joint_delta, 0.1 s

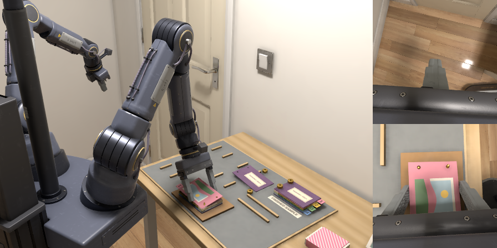R joints -14 40 -24 129 -58 40 -20, 293 -324 49, -21 -45 -87, -93 36 4, 83. L joints 5 27 -5 94 146 -34 -4, 569 338 193, 41 12 -90, -20 -96 -21, 0. Torso joints 533. Base. Camera -619 -853 805, 76 49 -44, 53 -85 -2

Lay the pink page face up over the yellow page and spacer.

R500498500501500501499515 L500500500500500500500501
